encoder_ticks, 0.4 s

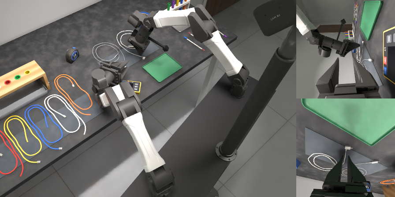R joints 7 52 66 40 90 -7, 580 -241 36, 37 5 -93, -24 97 -5, 14. L joints 22 67 80 -57 35 94, 535 -72 111, 22 -98 0, -7 -1 -100, 41. Camera -68 637 1126, 33 -49 -81, -79 -61 6
2129,2640,2800,2501,3072,1963,14,2300,2811,2963,1395,2442,3118,41

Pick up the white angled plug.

2129,2666,2800,2501,3074,1969,9,2300,2811,2963,1421,2442,3118,41
